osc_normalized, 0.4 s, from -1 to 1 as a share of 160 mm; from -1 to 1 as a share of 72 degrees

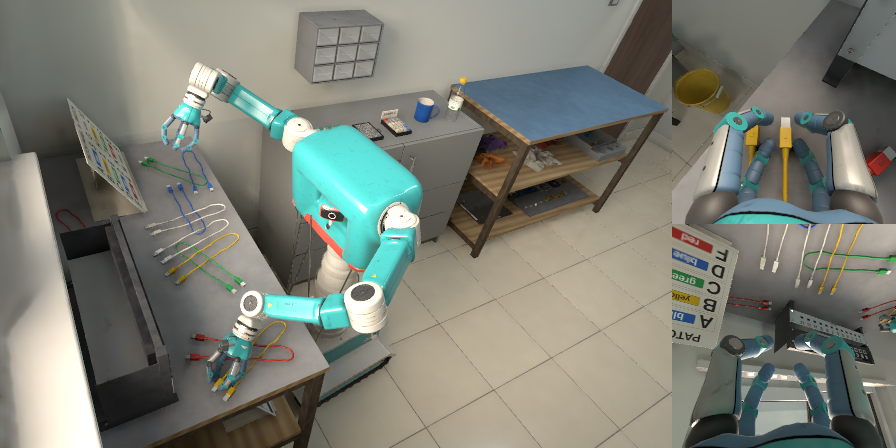R 485 -301 327, 54 19 -82, 31 86 40, 35, tips 0 -24 123, 24 0 123, 0 24 123, -24 0 123. L 643 299 23, 66 31 -68, 74 -42 53, 34, tips 0 24 123, 24 0 123, 0 -23 123, -24 0 123. Base. Camera 922 905 1164, -52 -55 -66, -80 58 14

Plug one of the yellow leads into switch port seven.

[0.000, 0.000, 0.000, 0.000, 0.000, 0.000, 0.44, 0.000, 0.000, 0.000, 0.000, 0.000, 0.000, 0.000, 0.000, 0.000, 0.000, 0.000, 0.000, -0.006, -0.004, -0.029, 0.000, 0.000, 0.000, 0.67, 0.000, -0.023, 0.000, -0.027, 0.000, 0.000, 0.000, 0.031, -0.006, 0.025, 0.000, -0.003, 0.000, 0.000, 0.000]
